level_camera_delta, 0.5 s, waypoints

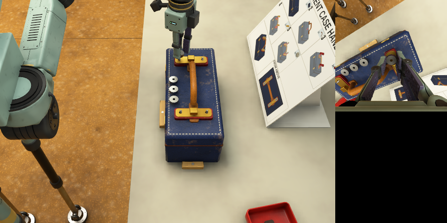R 27 656 748, 0 100 0, 47 0 88, 22. Base. Camera 1639, -1 78 62, 100 1 0

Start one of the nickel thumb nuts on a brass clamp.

R500510501500500500494 B500500500
